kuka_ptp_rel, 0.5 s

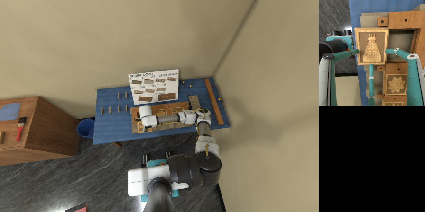R joints 53 24 -84 123 56 -99 126, 384 32 72, 0 1 -100, 85 -53 0, 74, tips 0 -52 199, 46 28 199, -21 10 197. Torso joints 451. Base. Camera 39 -13 1155, 43 -6 -90, -13 -99 0

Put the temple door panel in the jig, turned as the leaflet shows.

PTP_REL {A1 0.25, A2 -0.07, A3 0.28, A4 -0.50, A5 0.29, A6 0.06, A7 -0.46}
GRIP(58.9)
SET_middle({middle_x 0.6, middle_y 1.0, middle_z 0.1})
